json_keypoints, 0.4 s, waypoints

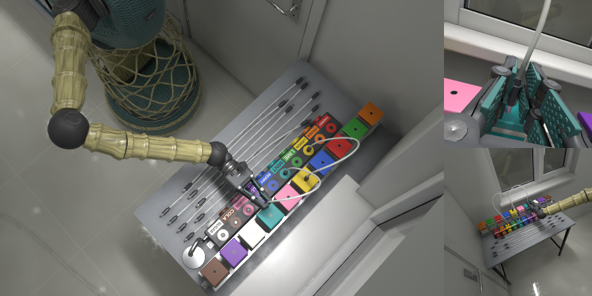R 1002 -267 212, 100 -7 -1, -7 -100 0, 14. Base. Camera 1115 -548 1630, -23 22 -95, 74 67 -2
{"arm": {"points": [882.1, -259.5, 213.1, 1002.9, -250.5, 212.2, 1000.7, -284.3, 212.0]}, "base": [0.0, 0.0, 0.000]}

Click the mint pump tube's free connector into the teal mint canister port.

{"arm": {"points": [909.7, -262.9, 211.1, 1030.1, -260.7, 212.2, 1028.8, -280.9, 212.1]}, "base": [0.1, 0.0, 0.000]}
